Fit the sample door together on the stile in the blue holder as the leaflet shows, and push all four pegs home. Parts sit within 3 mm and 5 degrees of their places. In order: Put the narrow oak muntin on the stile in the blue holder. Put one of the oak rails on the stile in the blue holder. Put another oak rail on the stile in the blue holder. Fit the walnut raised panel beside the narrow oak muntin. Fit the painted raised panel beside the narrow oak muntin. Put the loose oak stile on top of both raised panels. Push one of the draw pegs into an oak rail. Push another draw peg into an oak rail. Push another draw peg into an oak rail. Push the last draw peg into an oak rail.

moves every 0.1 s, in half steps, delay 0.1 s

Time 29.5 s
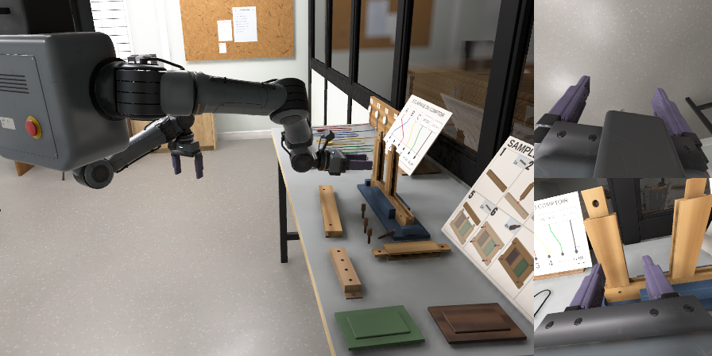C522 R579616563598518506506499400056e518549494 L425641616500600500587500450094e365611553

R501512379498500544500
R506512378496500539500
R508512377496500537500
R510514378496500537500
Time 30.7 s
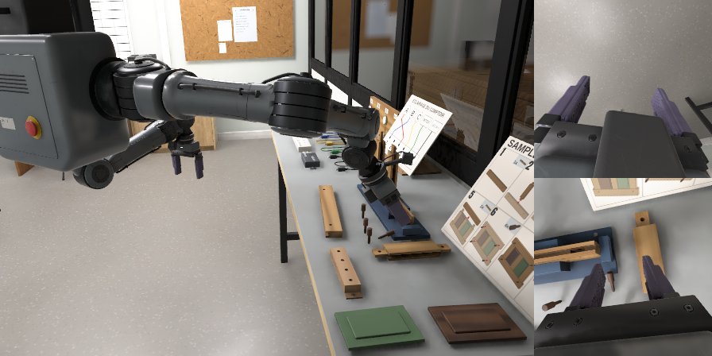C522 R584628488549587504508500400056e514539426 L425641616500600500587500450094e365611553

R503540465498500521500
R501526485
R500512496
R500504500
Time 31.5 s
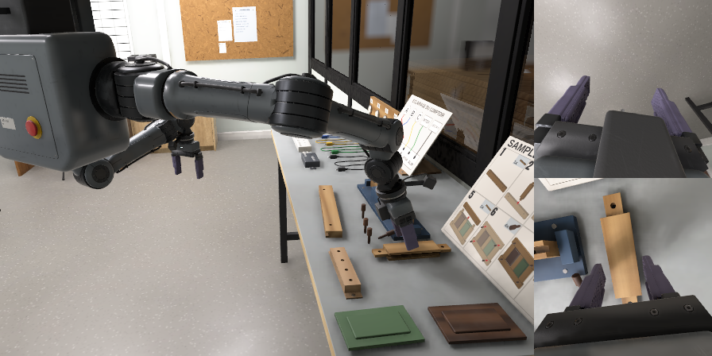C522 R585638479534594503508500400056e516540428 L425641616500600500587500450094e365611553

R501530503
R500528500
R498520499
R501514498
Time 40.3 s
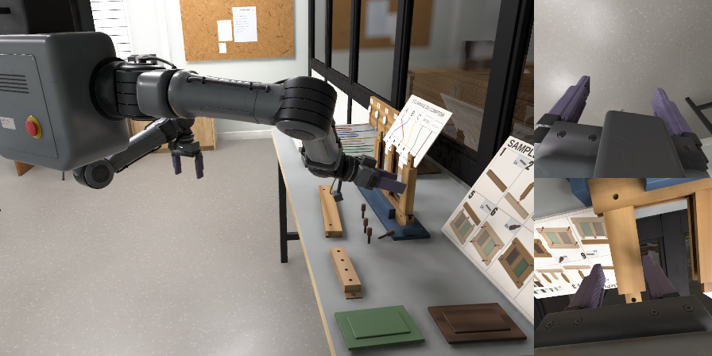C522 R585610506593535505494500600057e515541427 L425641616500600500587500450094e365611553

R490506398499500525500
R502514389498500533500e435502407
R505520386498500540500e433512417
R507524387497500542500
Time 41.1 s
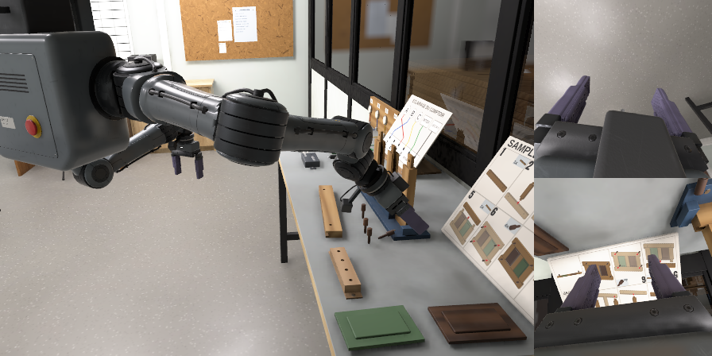C522 R585617459565576504495499600071e493541400 L425641616500600500587500450094e365610553

R514528390496500537500e505496504
R515530392498502540500e523500519
R514530396498502540500e540492535
R511530414498500540500e553482552
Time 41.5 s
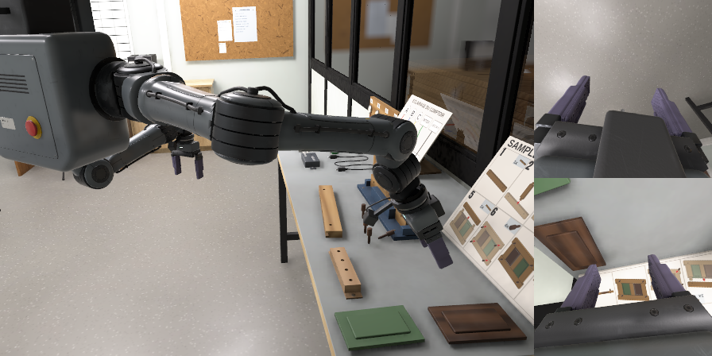C522 R588624434540592502496499600071e497540403 L425641616500600500587500450094e365610553

R507532430496500537500e566482568
R506532440498500533500e567492581
R503530452498502527500e561508586
R503532465498502523500e556526594
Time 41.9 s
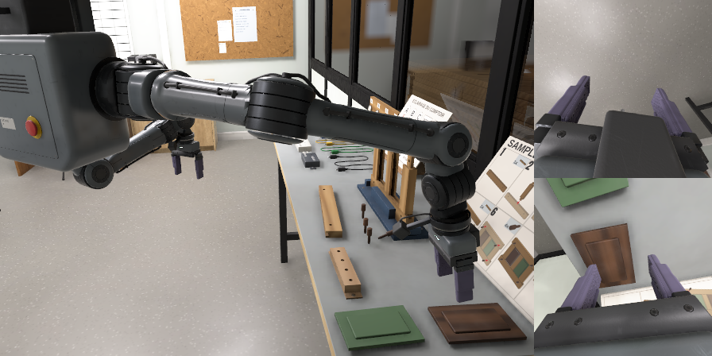C522 R589631419513599502495499600071e511538420 L425641616500600500587500450094e365610553

R502530473497502520500e552544610
R503526482497500514500e535548588
R498528489e519544557
R501514498499500502500e509522523
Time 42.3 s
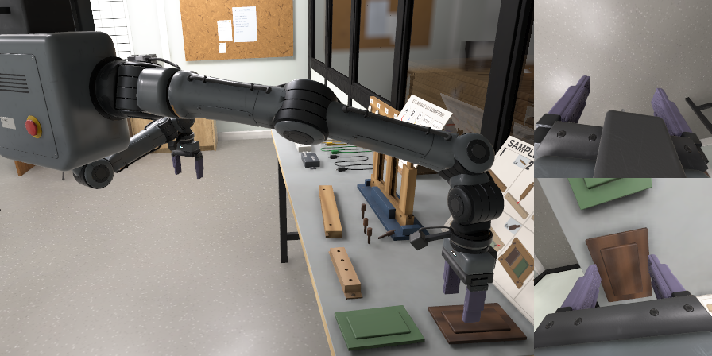C522 R589637414501600500496500600071e519547438 L425641616500600500587500450094e365610553

Re499502502
hold
hold
R500516500
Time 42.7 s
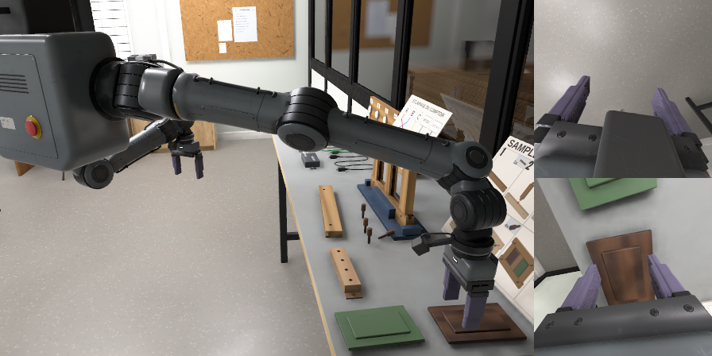C522 R589638414500600500496500600071e519547438 L425641616500600500587500450094e365611553

R499530497499500502500
R499528497
R500520500
R503510499
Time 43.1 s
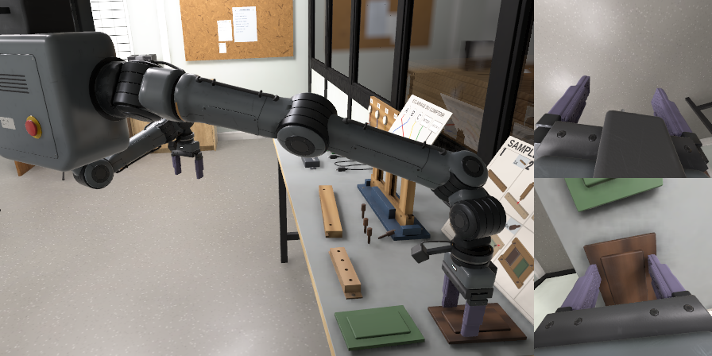C522 R589643414499600500496500600071e519551440 L425641616500600500587500450094e365610553

hold
R499502502500500500482
hold
hold
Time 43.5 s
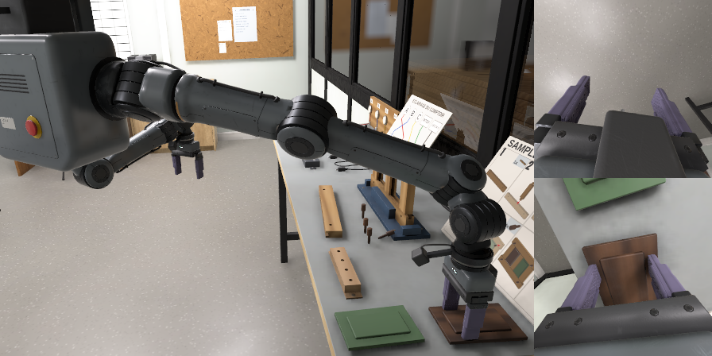C522 R590643413500600500496500600070e519551440 L425641616500600500587500450094e365610553

hold
hold
hold
hold
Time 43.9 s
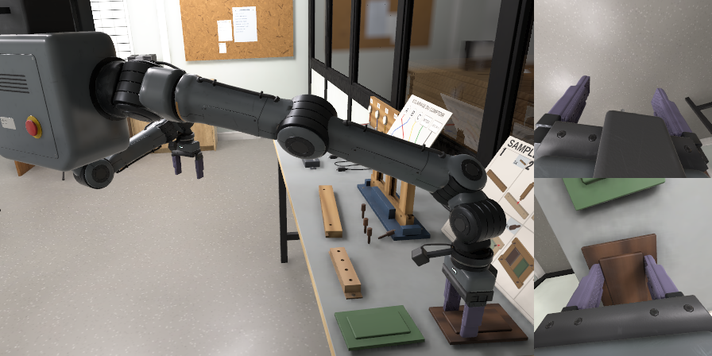C522 R590643413500600500496500600061e519551440 L425641616500600500587500450094e365610553

hold
R500470504499498497500
R501440509500494496500
R502428516501482492500
R500430528501470487500
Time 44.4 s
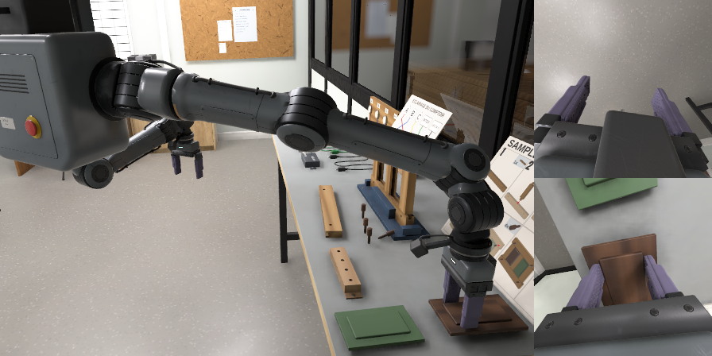C522 R590635415502600500492501600061e517542432 L425641616500600500587500450094e365611553

R500432539497458480500
R502436552495448474500e445480404
R505436566492444471500
R506434579490442470500
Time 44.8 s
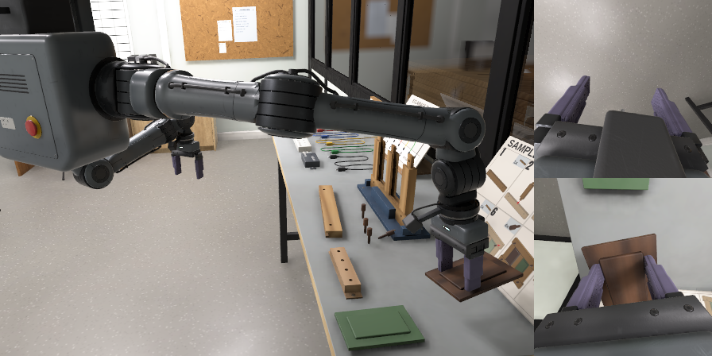C522 R590620425519598500459508591061e505536412 L425641616500600500587500450094e365610553

R503432587486442469500
R503432593484444470500
R501434597481446471500
R502436601478450472500e502500501
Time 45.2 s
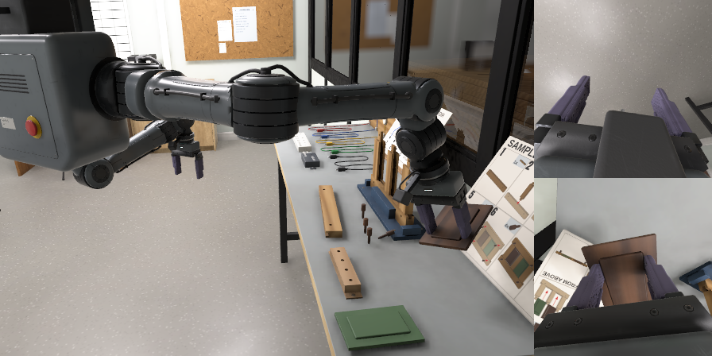C522 R591605444541591501429531563061e500534406 L425641616500600500587500450094e365610553

R501436603477454472500
R501438605475456471500
R499442603472458472500
R501442605471458474500
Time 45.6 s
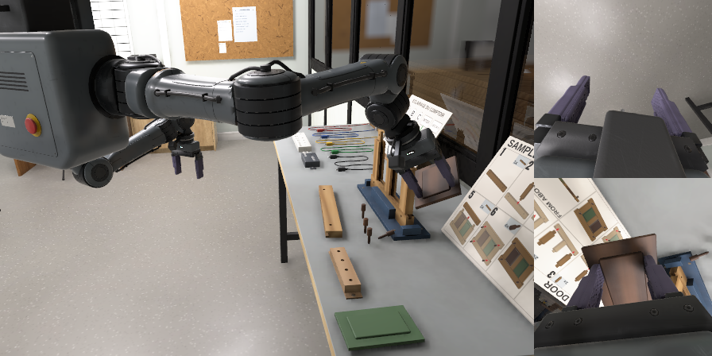C522 R591591467559581502422556527061e504533410 L425641616500600500587500450094e365610553

R500442607470460473500
R500444607468464473500e542510557
R500446607464466471500
R499446609462466471500
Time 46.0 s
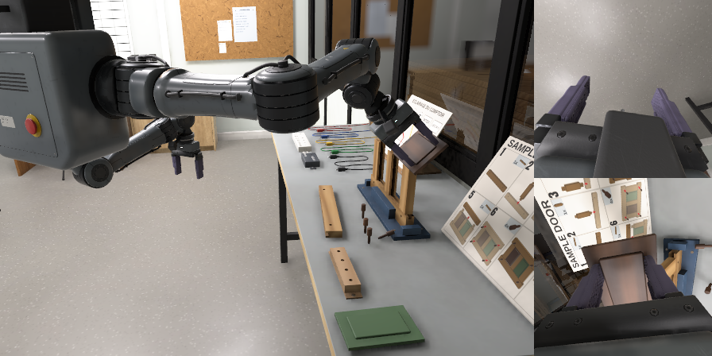C522 R591580488572570504431572493061e510534419 L425641616500600500587500450094e365610553

R499450609459468472500
R498452611458470471500
R496454610455470468500
R497458608451472466500
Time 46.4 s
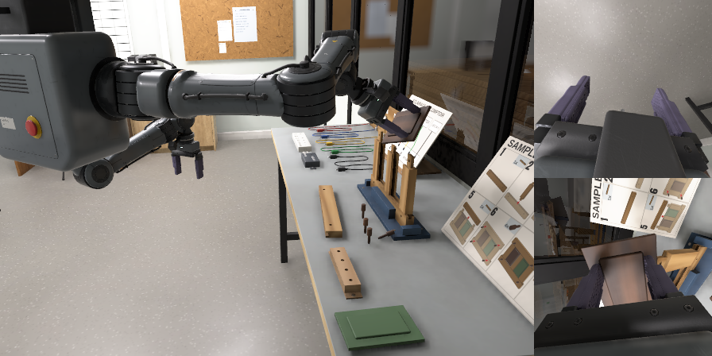C522 R591567515586551504458575450061e521536442 L425641616500600500587500450094e365610553

R497462604448474467500
R496466599446478467500
R497474591446480467500e506494569
R496480582445484466500e503486559
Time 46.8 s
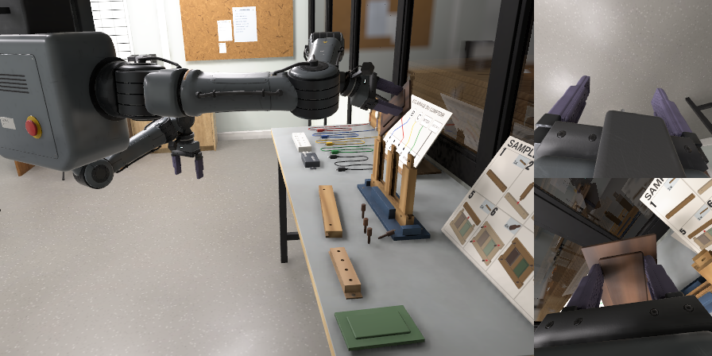C522 R590560538595530505487554417061e524537461 L425641616500600500587500450094e365611553

R496488571445488466500e500480551
R497502563444490468500e498466551
R499516549452492473500
R498530533464496478500
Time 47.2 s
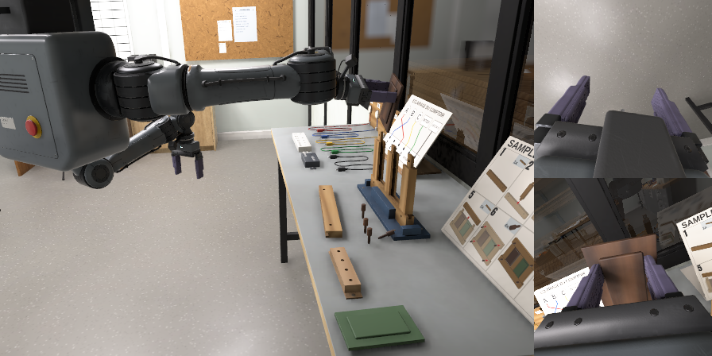C522 R590558554600508505504515401061e524531473 L425641616500600500587500450094e365610553

R499534519477498487500
R500526511491498495500
R501516503
hold
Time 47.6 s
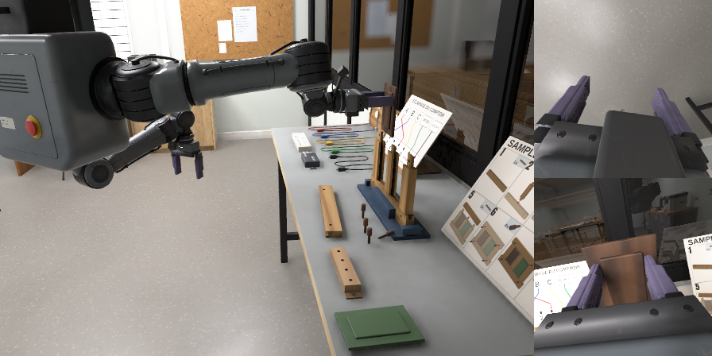C522 R590564558600500506506500400061e523529478 L425641616500600500587500450094e365610553

hold
hold
R500500500498500499500
R500504500
R499508502498502499500
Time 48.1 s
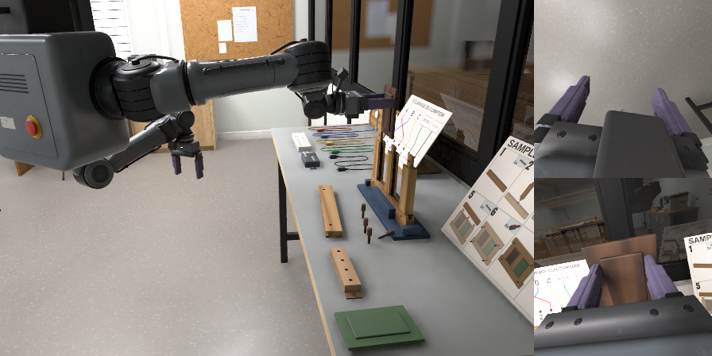C522 R590565558600500506506500400061e523529478 L425641616500600500587500450094e365610553

R499512502
R500512500
R501510498
R501510498
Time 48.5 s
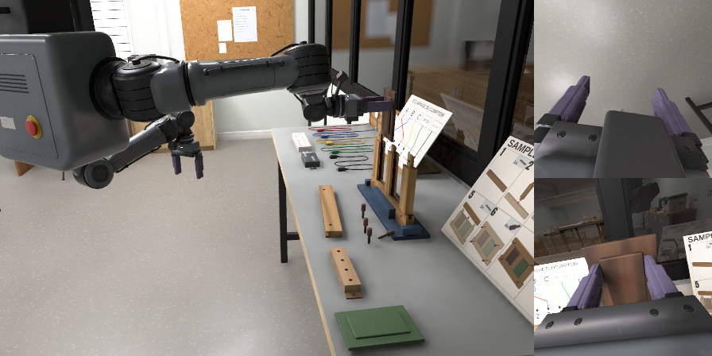C522 R590567558600500505505499400061e523531480 L425641616500600500587500450094e365610553

R500510500
R499510502
R500510500
R500510500
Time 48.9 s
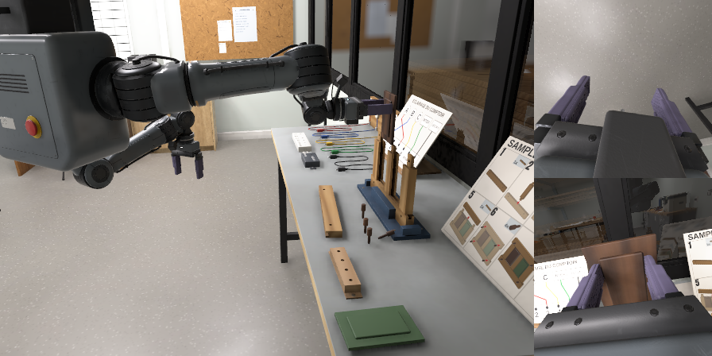C522 R590570558600500505505499400061e523531480 L425641616500600500587500450094e365610553

R500510500
R500510500
R502510501
R502510501
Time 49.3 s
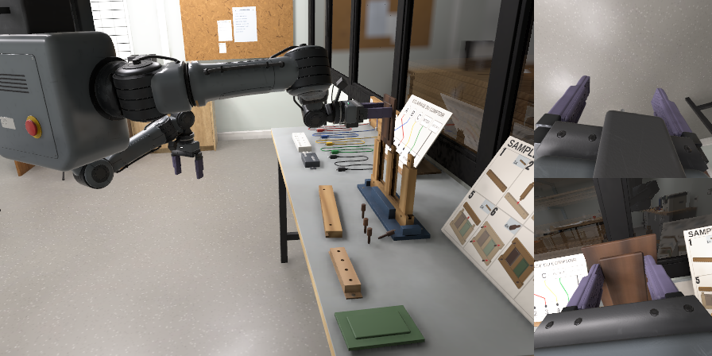C522 R590572558600500505505499400061e523532481 L425641616500600500587500450094e365610553

R500508500
R500506500
R500504500
R500506500
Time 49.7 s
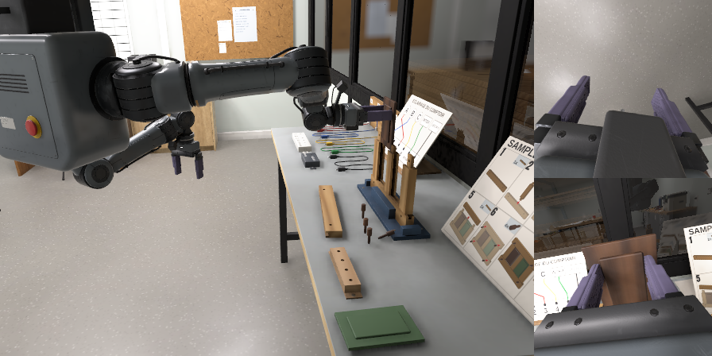C522 R590574558600500505505499400061e522532482 L425641616500600500587500450094e365610553

R500508500
R500508500
R500508500
R500508500
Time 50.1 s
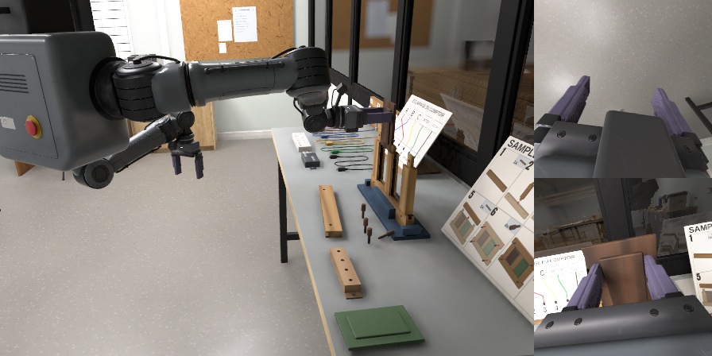C522 R590576558600500505505499400061e522533482 L425641616500600500587500450094e365610553

hold
R500502500
hold
hold
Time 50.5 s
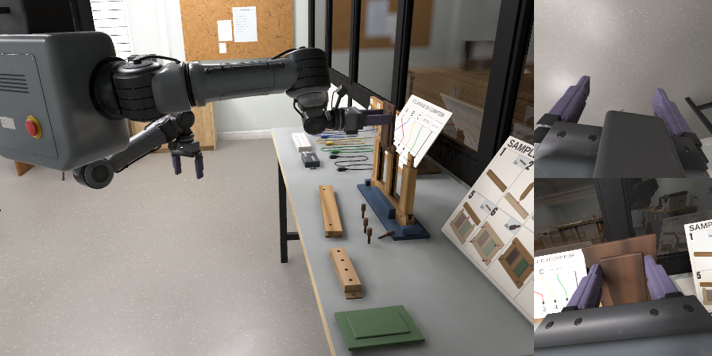C522 R590577558600500505505499400061e522533482 L425641616500600500587500450094e365610553

R500522500
R500544500
R500554500
R500552500
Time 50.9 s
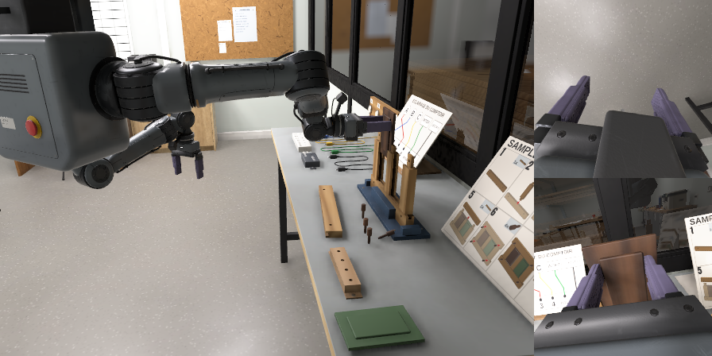C522 R590585558600500505505499400061e522536485 L425641616500600500587500450094e365610553

R500552500
R500554500502498501500
R500552500
R500552500
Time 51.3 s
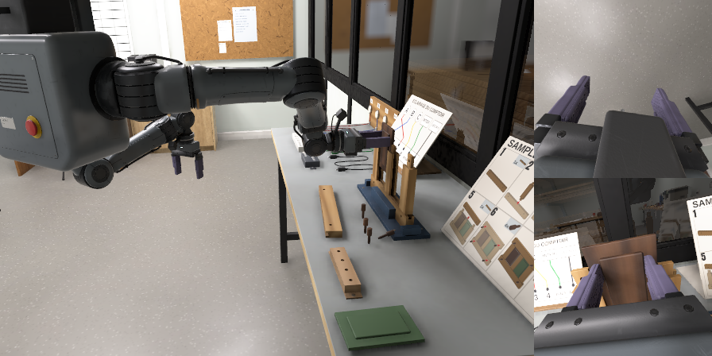C522 R590597558600500506506500400061e521540490 L425641616500600500587500450094e365610553

R500548500
R500542500
R500530500
R500520500
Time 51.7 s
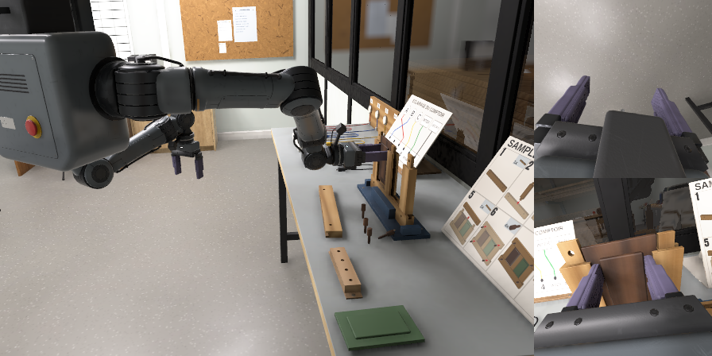C522 R590606558600500506506500400061e519545493 L425641616500600500587500450094e365610553

R500512500
R500508500
hold
hold
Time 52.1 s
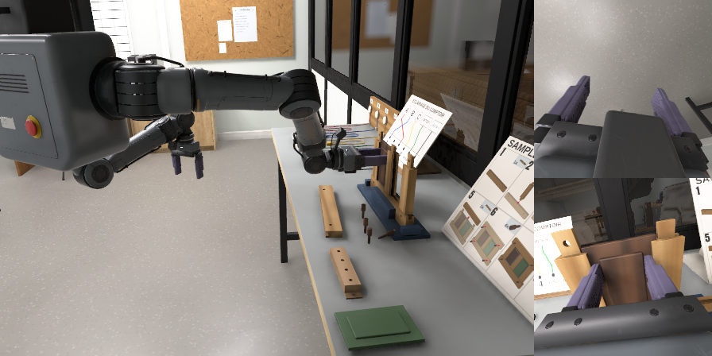C522 R590608558600500506506500400061e519546494 L425641616500600500587500450094e365610553

R500500500500500500510
R500500500500500500503
hold
hold
hold
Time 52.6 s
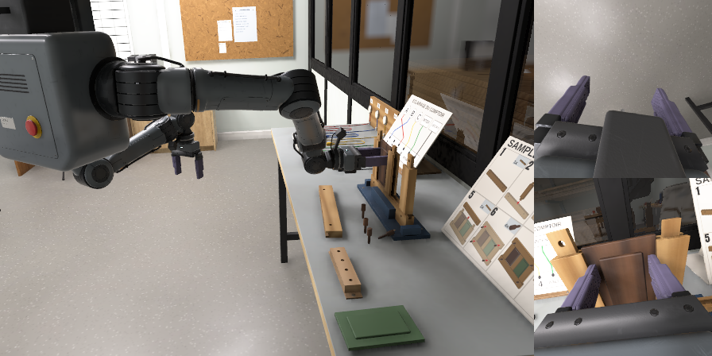C522 R590608558600500506506500400066e519546494 L425641616500600500587500450094e365610553

hold
hold
hold
R475496499
R451490499
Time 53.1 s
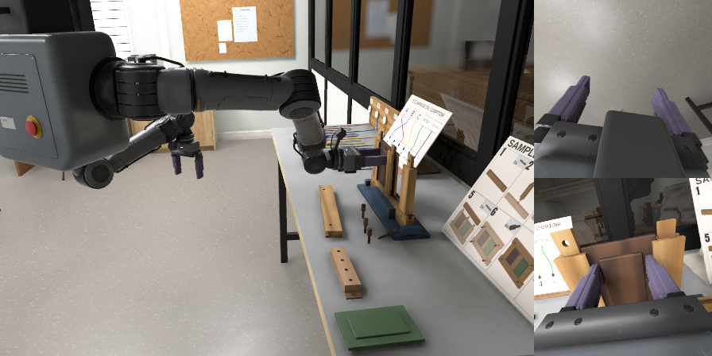C522 R588607558600500506506500400064e519547493 L425641616500600500587500450094e365610553

R446480496
R455472496
R468470499
R481476499
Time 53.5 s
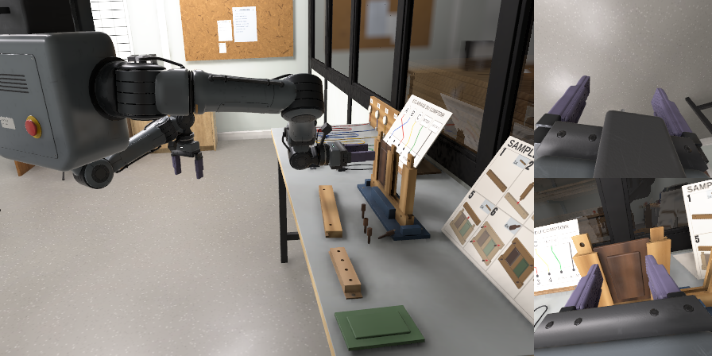C522 R578602557600500506506500400064e521548487 L425641616500600500587500450094e365610553

R490486498
hold
R500498500
hold
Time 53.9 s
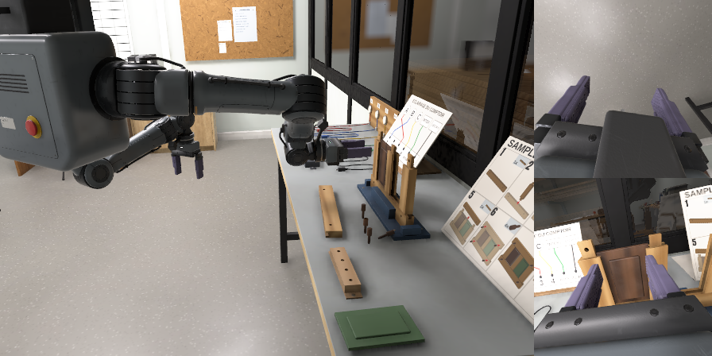C522 R576600557600500506506500400064e521548485 L425641616500600500587500450094e365610553

hold
hold
R500496500 L500496500
R500484500e499484502 L500484500e500484500
R500468500e499466502 L502466501e500466500
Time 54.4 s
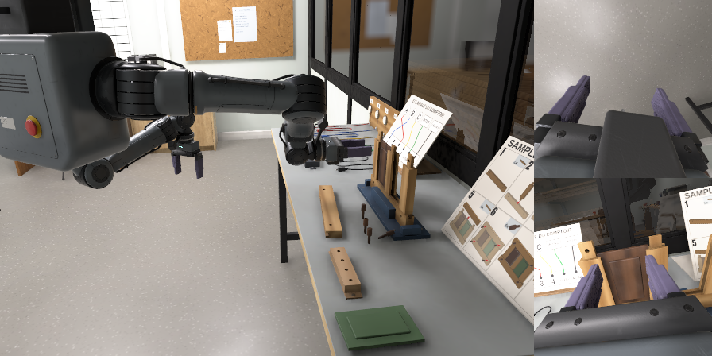C522 R576599557600500506506500400064e521546485 L425639616500600500587500450094e365609553

R501454503e500456500 L502454501e502456501
R502448501e501454496 L500448500e502456501
R500450500e501456496 L500450500e502458501
R500460500e501460498 L500460500e500460500
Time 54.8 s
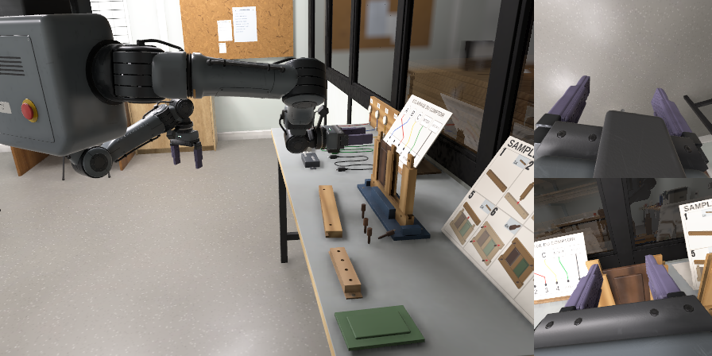C522 R576588557600500506506500400064e521536485 L425628616500600500587500450094e365599553

R500464500e500462500 L500464500e500462500
R501466498e499462502 L498468499e498462499
R500478500e498470506 L500478500e496468499
Re498486506
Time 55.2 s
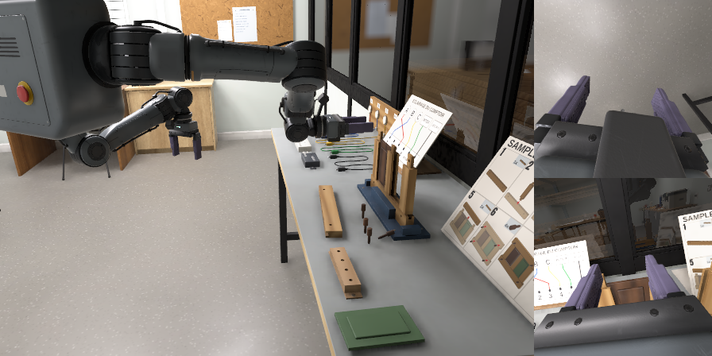C522 R577581557600500506506500400064e521528485 L425621616500600500587500450094e365591553

hold
hold
hold
hold
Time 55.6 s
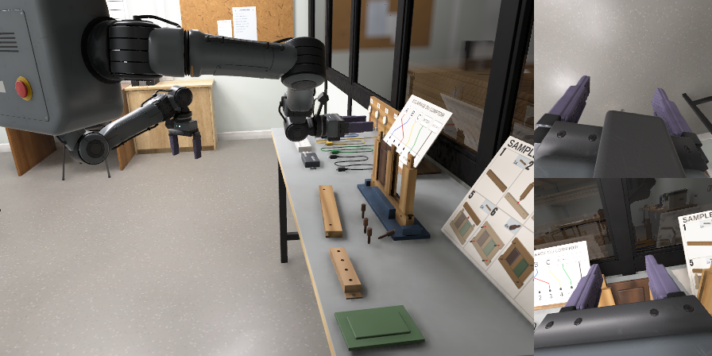C522 R576581557600500506506500400064e521528485 L425621616500600500587500450094e365591553

R496518454498500523504
R491536405496500545506
R492538381495500547500
R490534385497498542500
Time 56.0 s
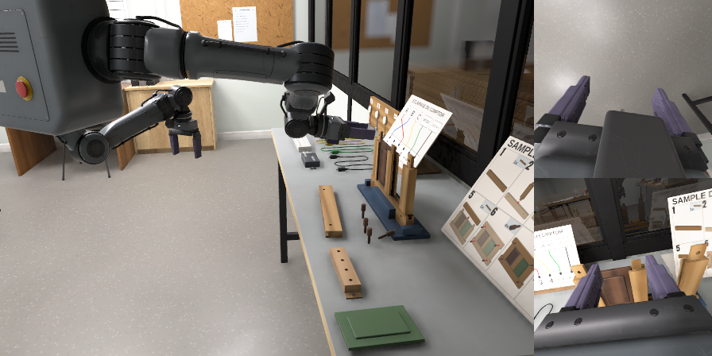C522 R575587540597525505506499400068e523531464 L425621615500600500587500450094e365591553

R491534389496498537500
R492534388495500535500
R491534383496500533500
R489534384497500531500
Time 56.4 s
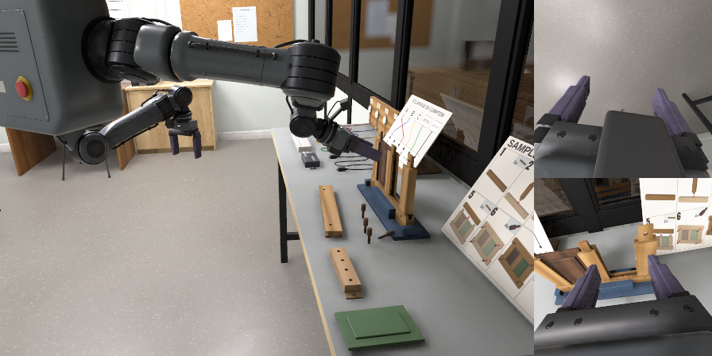C522 R572594516586550505507498400070e520525439 L425621616500600500587500450094e365591553

R488536386497500529500
R487536388497500529500
R487536388497500529500e453456420
R488536386498500527500
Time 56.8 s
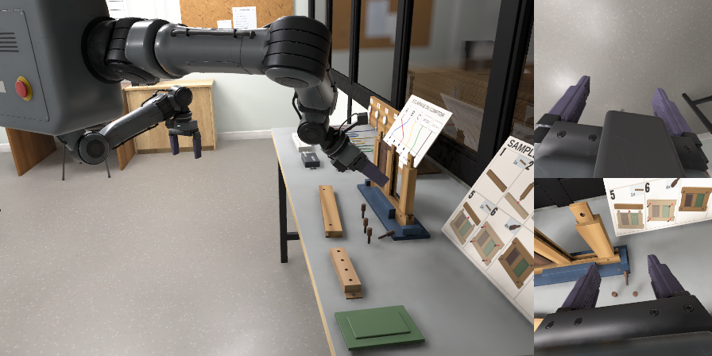C522 R569603490573568504507498400070e511515420 L425621616500600500587500450094e365591553

R487536388498500527500
R488536386497498529500
R489536389498498527500
R487536388498500527500e462472464
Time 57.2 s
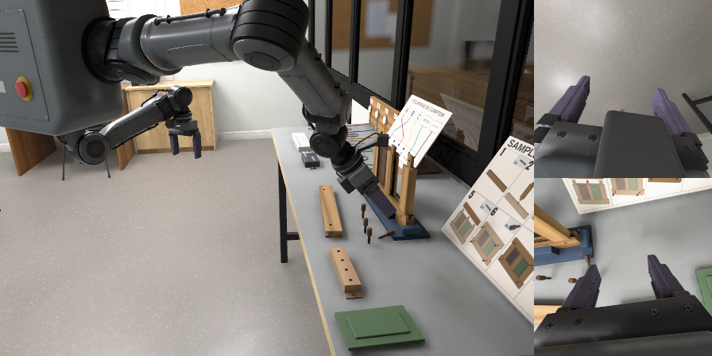C522 R566611465558582503509498400070e501506408 L425621616500600500587500450094e365591553

R485538389497500529500e470478473
R485538389499498532500e479482483
R486540390498498533500e488490491
R485542389497500535500e500500500
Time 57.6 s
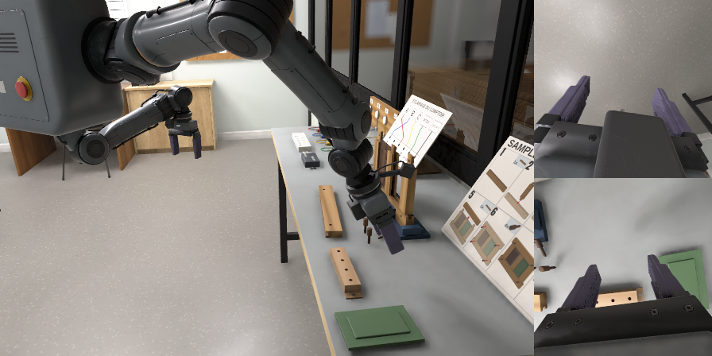C522 R563619440537593503510499400070e496502404 L425621616500600500587500450094e365591553

R482548395496500539500
R482552401497498542500
R484554419496498537500
R489552440497500529500
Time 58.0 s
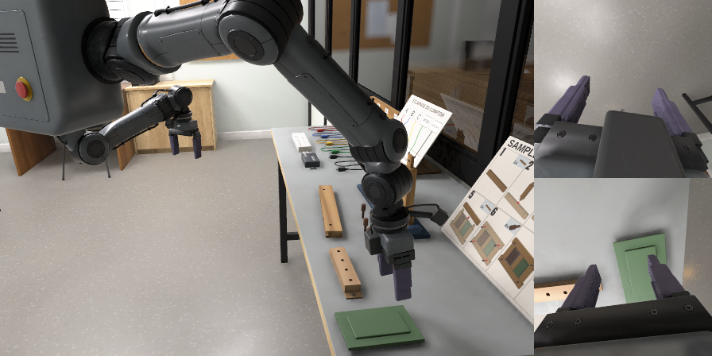C522 R559631419508600501511500401070e502506410 L425621616500600500587500450094e365591553

R491540467498500516500
R497526486500500506500
hold
hold
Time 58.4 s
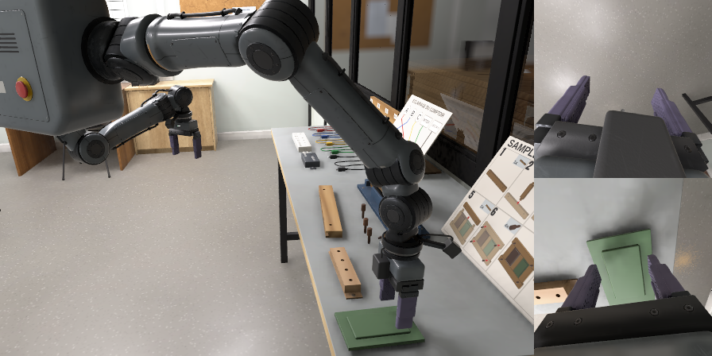C522 R558637414500600500511501401070e506511414 L425621616500600500587500450094e365591553

hold
hold
R499512502
R499524502498498499500
R499526502
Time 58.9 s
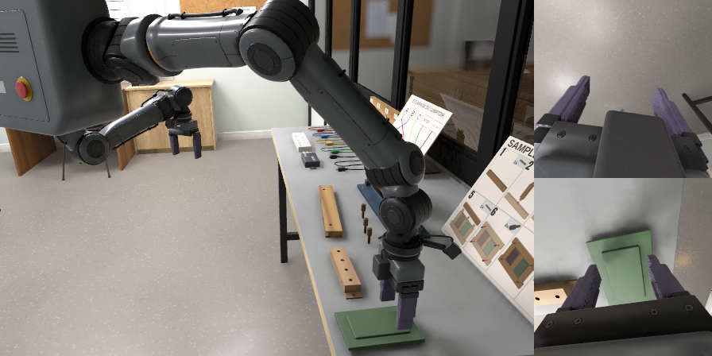C522 R558639414500600500511500401070e507512415 L425621616500600500587500450094e365591553

R500524500
R501518498
R500512500
hold
